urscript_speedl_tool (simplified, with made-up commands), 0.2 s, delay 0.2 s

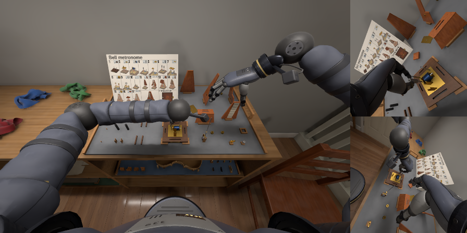R 200 323 348, 0 100 0, -97 0 25, 96, tips 15 -12 123, 21 106 124, 4 106 125, -13 107 122, -28 104 102. L -16 468 370, -27 96 4, -8 2 -100, 1, tips 16 -36 124, 16 -59 125, 6 -44 64, -10 -42 57, -22 -42 52. Base. Head 0 50. Camera 1410, 0 77 64, 100 0 0

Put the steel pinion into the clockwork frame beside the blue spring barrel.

right: speedl(in_tool([0.000, 0.000, 0.000, 0.00, 0.00, 0.00]), a=5)
right: rq_move(0)
right: set_thumb([0.000, 0.000, 0.000])
right: set_index([0.000, 0.000, 0.000])
right: set_middle([0.000, 0.000, 0.000])
right: set_ring([0.000, 0.000, 0.000])
right: set_little([0.000, 0.000, 0.000])
left: speedl(in_tool([0.009, -0.001, 0.025, 0.00, 0.00, 0.00]), a=5)
left: rq_move(254)
left: set_thumb([0.000, 0.000, 0.000])
left: set_index([0.000, 0.000, 0.000])
left: set_middle([0.000, 0.000, 0.000])
left: set_ring([0.000, 0.000, 0.000])
left: set_little([-0.002, 0.005, 0.004])
set_base([0.000, 0.000, 0.00])
set_head([0.00, 0.00])
